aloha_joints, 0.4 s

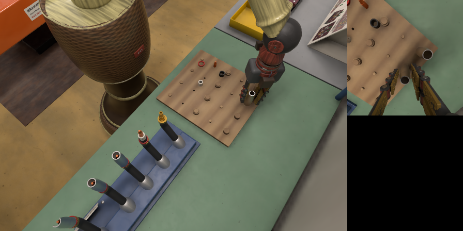R joints -3 35 32 73 -1 39 55, 682 30 39, 0 -1 -100, 78 62 -1, 35. Torso joints 266. Camera 719 -423 711, -29 33 -90, 82 58 -5
[-0.048, 0.618, 0.561, 1.275, -0.012, 0.682, 0.956, 0.26, 0.266]

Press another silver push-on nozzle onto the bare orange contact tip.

[-0.046, 0.613, 0.564, 1.280, -0.007, 0.673, 0.950, 0.09, 0.266]
